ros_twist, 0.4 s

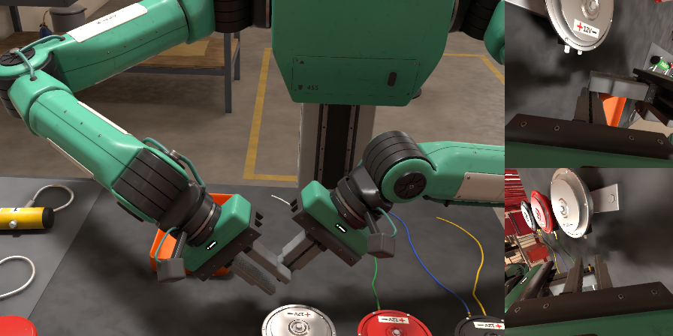R 588 -132 905, 0 74 -67, -1 -67 -74, 18. L 562 -124 904, 11 -66 -74, 0 -74 67, 2. Camera 1136 -127 1399, -86 -6 -51, -7 100 1

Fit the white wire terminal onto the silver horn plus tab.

right_twist: {linear: {x: 0.000, y: -0.005, z: 0.004}, angular: {x: 0.00, y: -0.02, z: 0.00}}
right_gripper: {position: 0.024}
left_twist: {linear: {x: 0.000, y: 0.000, z: 0.000}, angular: {x: 0.00, y: 0.00, z: 0.00}}
left_gripper: {position: 0.000}
